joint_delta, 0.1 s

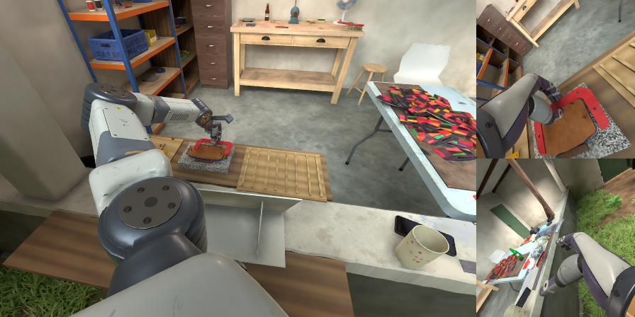R joints -8 33 24 139 -141 58 -92, 495 -313 312, 69 66 -30, 69 -72 -1, 96, tips 15 -12 123, 21 106 124, 4 106 125, -13 107 122, -28 104 102. L joints 87 99 -115 72 76 -30 38, 353 793 84, 0 -1 -100, -64 -77 1, 16, tips 15 -29 124, 24 -60 125, 6 -61 125, -10 -42 56, -22 -42 51. Torso joints 665. Base. Head 62 41. Camera 89 75 646, 35 67 -66, 89 -46 0

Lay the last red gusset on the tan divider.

R498499499498499497498500 L516519475482539523444485t500492498i499504499m500504499r499500501l501501501 T501 B500500500
